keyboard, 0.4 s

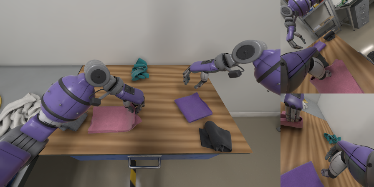R 242 373 373, -1 100 1, -77 -1 63, 31, tips 15 24 124, 21 70 125, 4 70 125, -12 71 122. L -24 409 249, 0 100 0, -100 0 -2, 1, tips 14 -37 125, 20 -54 126, 3 -53 126, -12 -47 122. Base. Head 0 50. Camera 1301, 0 77 64, 100 0 0

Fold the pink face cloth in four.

L> a28 r23 l2 x1
